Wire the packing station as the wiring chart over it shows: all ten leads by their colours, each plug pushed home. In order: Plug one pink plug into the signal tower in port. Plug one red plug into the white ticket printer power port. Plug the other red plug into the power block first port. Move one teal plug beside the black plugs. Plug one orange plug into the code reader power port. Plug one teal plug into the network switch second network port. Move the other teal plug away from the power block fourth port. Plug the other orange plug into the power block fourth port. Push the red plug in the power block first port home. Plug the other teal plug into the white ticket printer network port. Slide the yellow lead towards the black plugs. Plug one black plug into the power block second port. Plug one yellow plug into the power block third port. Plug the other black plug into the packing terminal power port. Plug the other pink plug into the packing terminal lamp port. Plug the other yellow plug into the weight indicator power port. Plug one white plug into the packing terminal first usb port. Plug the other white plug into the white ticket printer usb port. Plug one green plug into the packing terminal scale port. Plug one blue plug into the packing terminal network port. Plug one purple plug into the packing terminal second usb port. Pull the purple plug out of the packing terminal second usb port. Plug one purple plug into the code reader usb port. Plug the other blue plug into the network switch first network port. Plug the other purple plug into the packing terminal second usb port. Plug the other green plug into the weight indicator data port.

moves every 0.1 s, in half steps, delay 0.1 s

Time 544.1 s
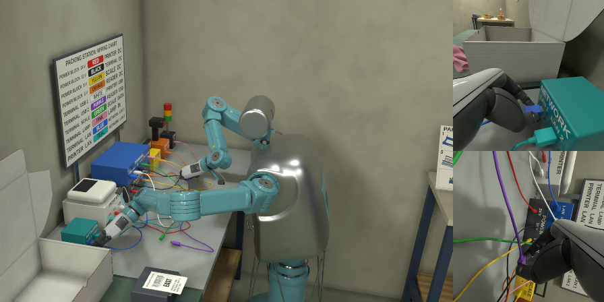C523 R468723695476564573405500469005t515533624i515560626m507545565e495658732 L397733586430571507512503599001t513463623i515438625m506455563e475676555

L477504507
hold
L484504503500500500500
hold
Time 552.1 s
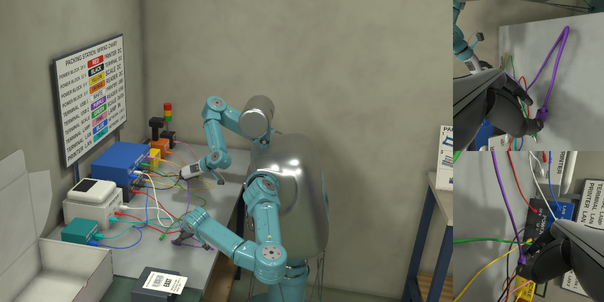C523 R468723695476564573405500469004t514533624i515561626m507545565e495658732 L468736601441578522465500406017t515475624i515431626m506457574e539704523

L502492510
L500486500e500506500
L500482490e505512503
L501482484
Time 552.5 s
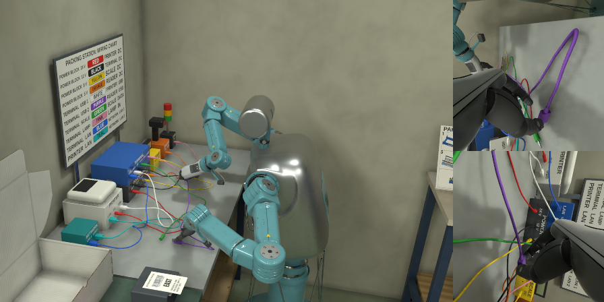C523 R468723695476564573405500469004t514533624i515561626m507545565e495658732 L469735602441578522465500406016t515475624i515431626m506457574e538703523

L501488487
L501496496
hold
hold
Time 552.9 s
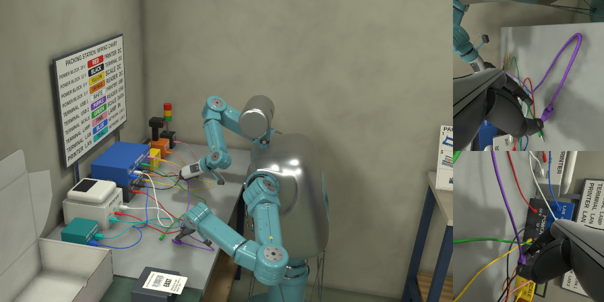C523 R468723695476564573405500469004t514533624i515561626m507545565e495658732 L469732600441578522465500406016t515475624i515431626m506457574e540705524

L500500500
hold
hold
hold
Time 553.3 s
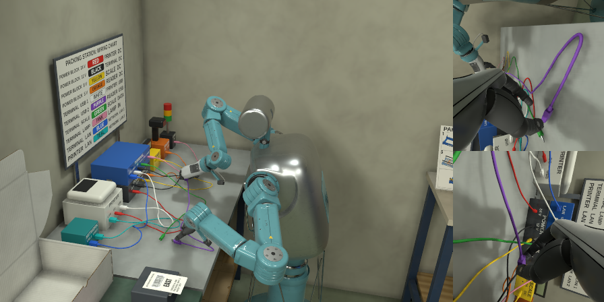C523 R468723695476564573405500469004t514533624i515561626m507545565e495658732 L469732600441578522465500406016t515475624i515431626m506457574e540705524

hold
hold
hold
hold
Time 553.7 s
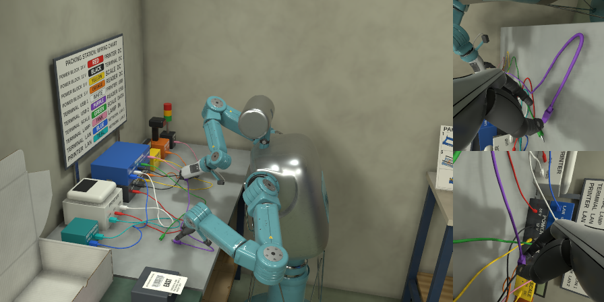C523 R468723695476564573405500469004t514533624i515561626m507545565e495658732 L469732600441578522465500406016t515475624i515431626m506457574e540705524

R494496501496504511500 L490506492
R488494503493506524500e501488487 L483512485
R485494505490506531500e506478478 L486518483
R485492505490506531500e504482481 L493518485
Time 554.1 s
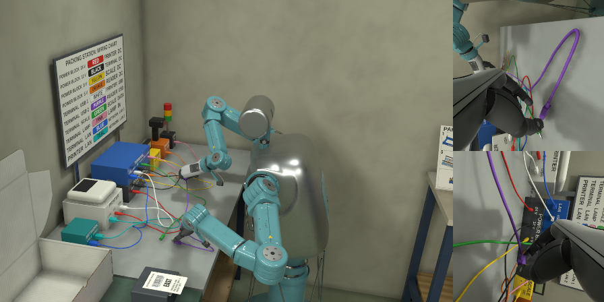C523 R466723695473564572405492471004t514533624i515561626m507545565e495657731 L467733599441578522465500406016t515475624i515431626m506457574e539704523

R486492503492506530500 L495512485
R486494503492506530500 L493506485
R487494505493506532500 L493504485
R487494505493508532500e493506475 L495504485
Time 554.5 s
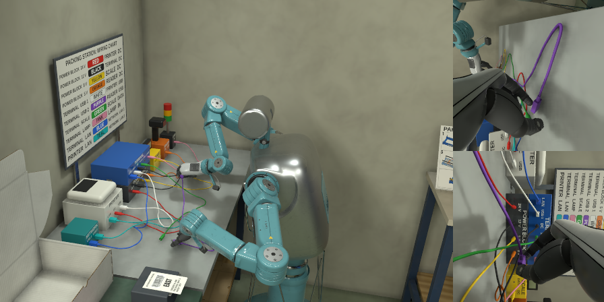C523 R463721696462561569408469477004t514533624i515561626m507545565e495656727 L465736595441578522465500406016t515475624i515431626m506457574e540705524

R484494503494508530500e499490459 L495504485
R484494503494506530500e507476445 L495504487
R484494503495506532500e510474432 L496504491
R486494503494506530500e510480434 L496504493
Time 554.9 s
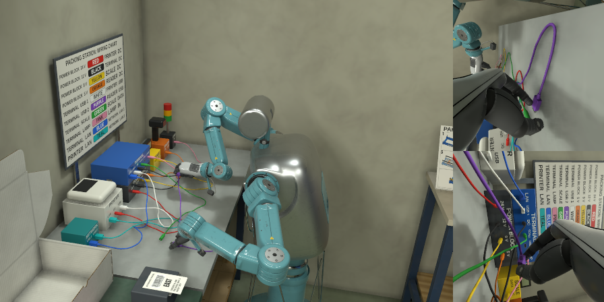C523 R459720697452555569416448483004t514533624i515561626m507545565e495654719 L464737592441578522465500406017t515475624i515430626m506457574e541706524

R492496502498504517500e509490455 Li500502499
R496500501499502506500 Li501503499
L500504500
Li501503500
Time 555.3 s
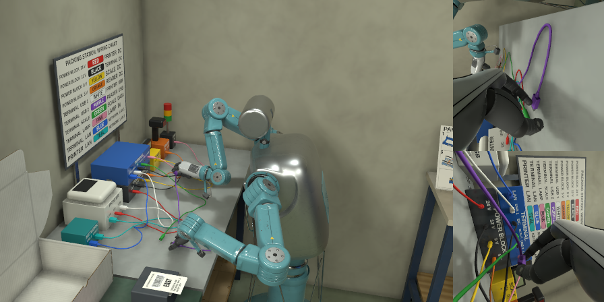C523 R457719698447549569424436487004t514533624i515561626m507545565e496652709 L464737592441578522465500406017t515475624i514430625m506457574e541706524

Li501503500
hold
L500496502
L503488505i501503500
L507484513i500501500
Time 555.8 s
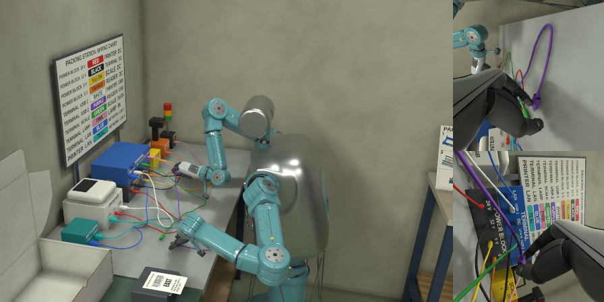C523 R457719698447549569424436487004t514533624i515561626m507545565e496652709 L464736592441578522465500406016t515475624i516432625m506457574e541706524

L510484520i499499500
L512488520
L512494518e500502500
L508496510i500499500e498506502
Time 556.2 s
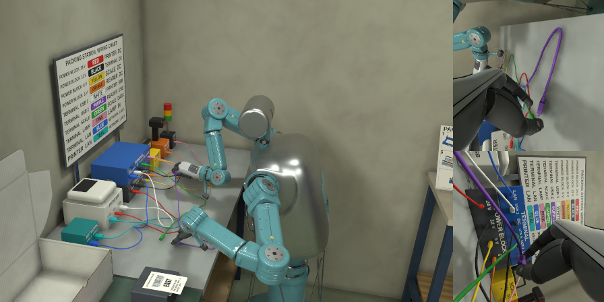C523 R457719698447549569424436487004t514533624i515561626m507545565e496652709 L466733596441578522465500406016t515475624i515432625m506457574e541705524

hold
L500500500
hold
hold
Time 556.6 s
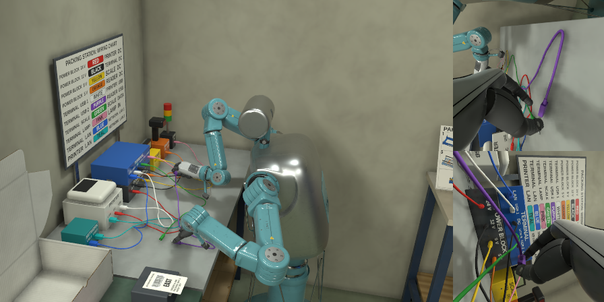C523 R457719698447549569424436487004t514533624i515561626m507545565e496652709 L467733597441578522465500406016t515475624i515431625m506457574e541705524

hold
Rt502507498i501492497
hold
hold
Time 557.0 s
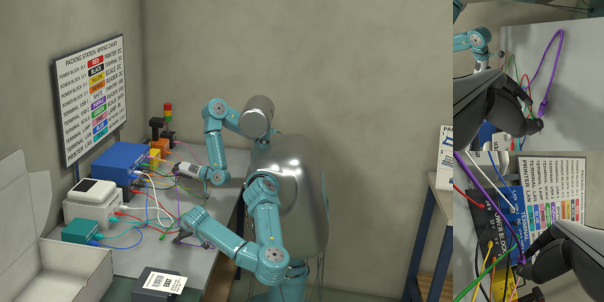C523 R457719698447549569424436487004t515533624i515560626m507545565e496652709 L467733597441578522465500406016t515475624i515431625m506457574e541705524

hold
hold
hold
hold
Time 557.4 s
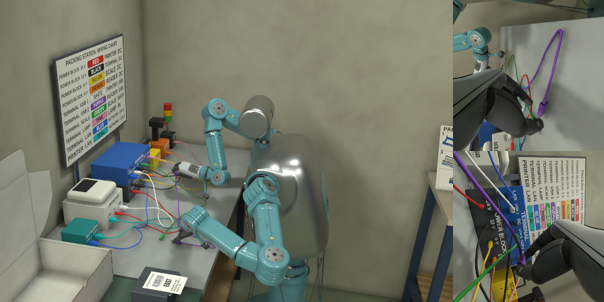C523 R457719698447549569424436487005t515533624i515560626m507545565e496652709 L467733597441578522465500406016t515475624i515431625m506457574e541705524

hold
hold
hold
hold
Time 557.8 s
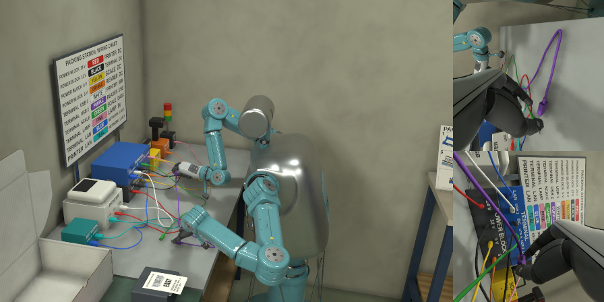C523 R457719698447549569424436487005t515533624i516560626m507545565e496652709 L467733597441578522465500406016t515475624i515431625m506457574e541705524

hold
hold
hold
hold
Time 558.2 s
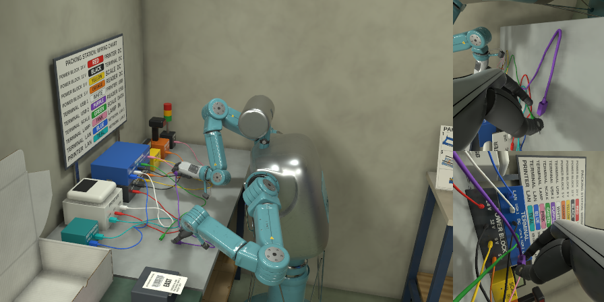C523 R457719698447549569424436487005t515533624i516560626m507545565e496652709 L467733597441578522465500406016t515475624i515431625m506457574e541705524

hold
hold
hold
hold
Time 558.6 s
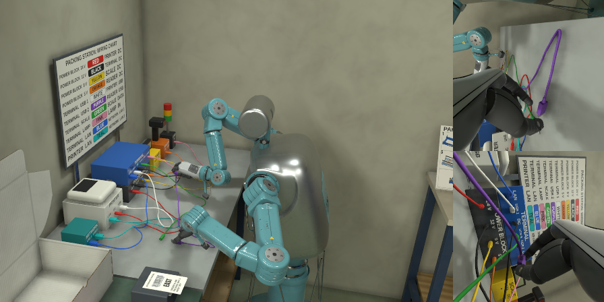C523 R457719698447549569424436487005t515533624i516560626m507545565e496652709 L467733597441578522465500406016t515475624i515431625m506457574e541705524

L502500510498502492500t500499500i500501500
L506500519495504485500t500495500i500504500
L508502527492514483500
L508504529496522489500t500496500i500504500
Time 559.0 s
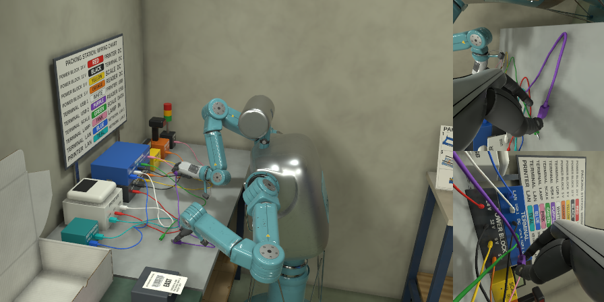C523 R457719698447549569424436487005t515533624i516560626m507545565e496652709 L468733600449583522461500408011t515472624i515434625m506457574e534701523

L508506527499518494500t501500500i500501500
L507508521t500496499i500504499m500500499
L504508511t500499500i500502500m500499500
L500508502t500498500i500502500m500499500
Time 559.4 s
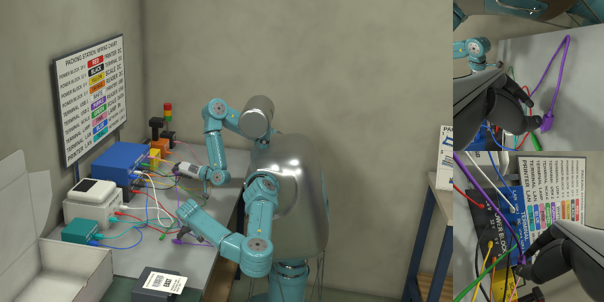C523 R457719698447549569424436487005t515533624i516560626m507545565e496652709 L470735604453585525454500411007t514469624i515437625m506457574e528697523

L496508493500496500500t501494499i501506499m500500498
L495508487500494500500t503489497i502511496m500500497
L495508485500492502500t503489497i502511496m500500497
L495508485503490503500i501507498m500500497
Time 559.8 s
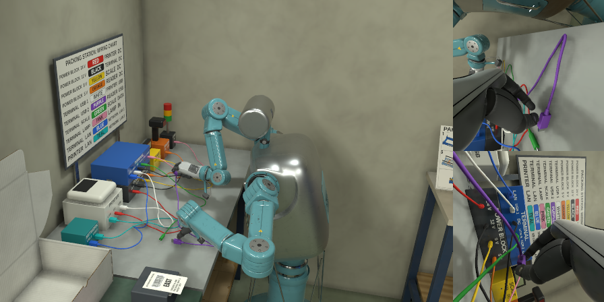C523 R457719698447549569424436487005t515533624i516560626m507545565e496652709 L469735603452584524456500410000t513462622i517445623m507456572e530698523

L497508484503488503500m500500497e529524502
L497510484501486504500m500500497e529522502
Rt500508498i501493498 L495510485501486504500t503513505i498492503m500500502
L495510485501488504500t504515505
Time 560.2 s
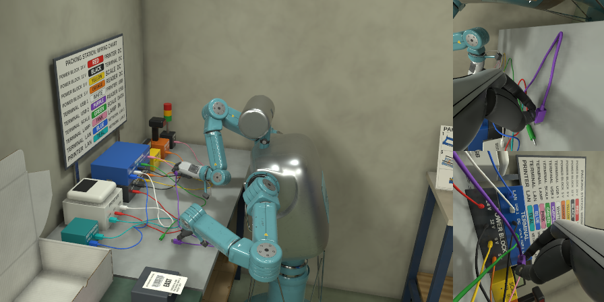C523 R457719698447549569424436487005t515533624i516560626m507545565e496652709 L468736600447582520464500407000t512456620i517446623m507456568e535702523

L495512487502488502500t506518505i499493502
L496508491503490503500t503508501m500500502
L498506492501490504500t500499500m500500502
L497508495501490504500
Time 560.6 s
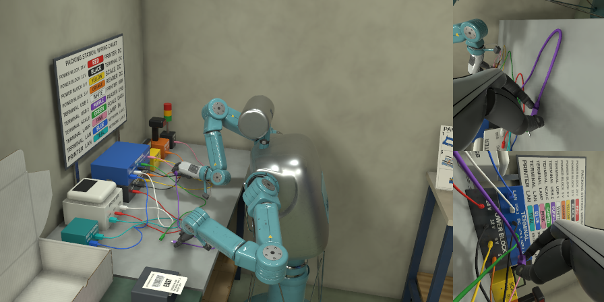C523 R457719698447549569424436487005t514533624i516560626m507545565e496652709 L467737597443581517472501404011t517473625i515438626m507456572e540704523

L497510495m500500502
L497512495
L500506498
Lt501499500
